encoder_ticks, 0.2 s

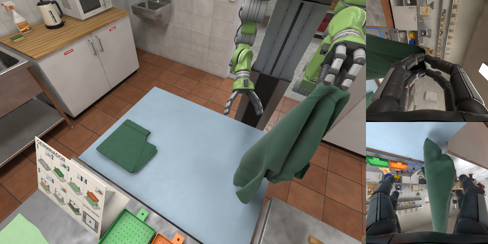R joints -13 -18 39 115 163 99 48, 532 -30 1159, 71 41 -57, -50 86 0, 126, tips 18 -74 147, 18 74 147, -18 74 147, -18 -74 147. L joints -8 26 50 89 141 102 -30, 689 151 1498, 99 0 -16, 16 0 99, 0, tips 17 1 142, 18 -9 147, -18 -8 147, -18 4 143. Torso joints 826. Base. Camera 1151 22 1764, -55 -32 -77, -51 86 1
1896,1840,2495,3361,3904,3180,2590,126,18,-74,147,18,74,147,-18,74,147,-18,-74,147,1961,2349,2611,3060,3649,3205,1710,0,17,1,142,18,-9,147,-18,-8,147,-18,4,143,826,0,0,2048

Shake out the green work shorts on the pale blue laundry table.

1897,1839,2495,3362,3904,3180,2590,126,18,-74,147,18,74,147,-18,74,147,-18,-74,147,1961,2348,2612,3062,3649,3204,1710,0,18,-19,129,18,31,118,-18,31,118,-18,-28,120,826,0,0,2048
